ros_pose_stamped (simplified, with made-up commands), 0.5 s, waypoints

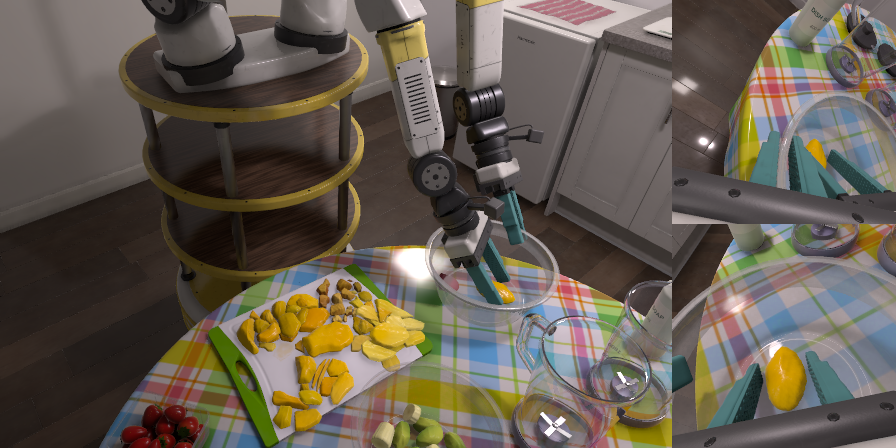R 736 136 22, 51 31 -80, 51 -86 0, 53. L 693 219 76, 65 -6 -76, 32 -89 34, 14. Camera 1103 -463 703, -64 42 -64, 54 84 1
right_pose: {position: {x: 0.7365, y: 0.1364, z: 0.0225}, orientation: {x: -0.914, y: -0.253, z: -0.304, w: 0.083}}
right_gripper: {position: 0.0533}
left_pose: {position: {x: 0.6927, y: 0.2188, z: 0.0761}, orientation: {x: 0.913, y: 0.213, z: 0.331, w: 0.110}}
left_gripper: {position: 0.0136}

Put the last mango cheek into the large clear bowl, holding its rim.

right_pose: {position: {x: 0.7324, y: 0.1286, z: 0.0670}, orientation: {x: -0.914, y: -0.252, z: -0.307, w: 0.086}}
left_pose: {position: {x: 0.6932, y: 0.2191, z: 0.0752}, orientation: {x: 0.913, y: 0.213, z: 0.332, w: 0.109}}
left_gripper: {position: 0.0113}
